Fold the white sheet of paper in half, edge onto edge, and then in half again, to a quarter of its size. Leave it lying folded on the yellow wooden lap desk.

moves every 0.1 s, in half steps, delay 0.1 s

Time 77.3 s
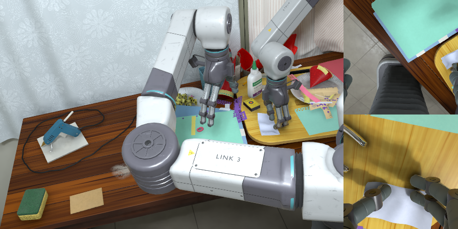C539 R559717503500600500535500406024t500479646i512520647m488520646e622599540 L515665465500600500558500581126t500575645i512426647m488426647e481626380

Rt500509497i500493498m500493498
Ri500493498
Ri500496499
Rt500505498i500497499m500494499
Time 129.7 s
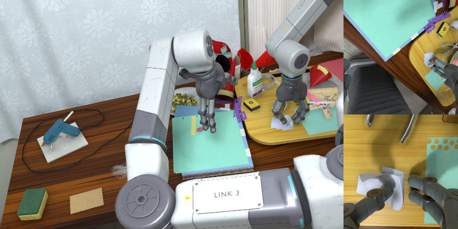C539 R570717502500600500599500513020t500481645i512518647m488518647e633601542 L515664465522593530554463575126t500575645i512426647m488426647e478638361

R502478498t500495500
R506470498t500500499
R510464500t500503500
R512460502
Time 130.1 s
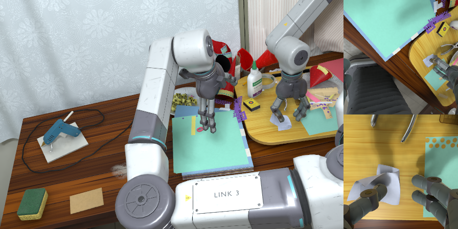C539 R570713502500600500599500513032t500473645i512523647m488522647e636599541 L515664465522593530554463575126t500575645i512426647m488426647e478638361

R514458500
R512462500
R508470500
R504482498
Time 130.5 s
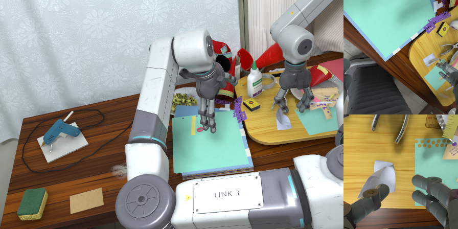C539 R573705503500600500599500513029t500476646i512523647m488522647e644597540 L515664465522593530554463575126t500575645i512426647m488426647e478638361

hold
hold
R502502498500504508500t500499500i500501500m500501500
R504504496500506518500t500497500i500503500m500503500
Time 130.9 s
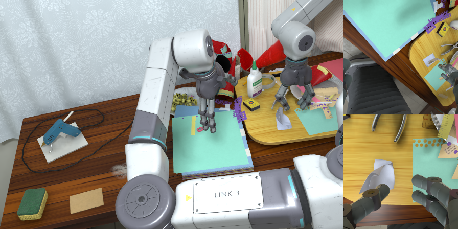C539 R573703502500600500599500513029t500476646i512523647m488522647e645597540 L515664465522593530554463575126t500575645i512426647m488426647e478638361

R506506496501508526500m500503500
R506508494499510530500
R506510494499510530500t500497500i500503500m500503500
R506510494501510530500
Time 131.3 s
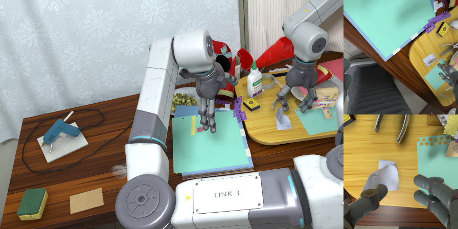C539 R574705502483599500598517507034t500474646i512525647m488525647e658604540 L515664465522593530554463575126t500575645i512426647m488426647e478638361

R504508494501508528500t500496500i500504500m500504500
R504506494500508524500
R504506492500506520500e589626458
R504506492498506522500t500497500i500503500m500503500e591642428
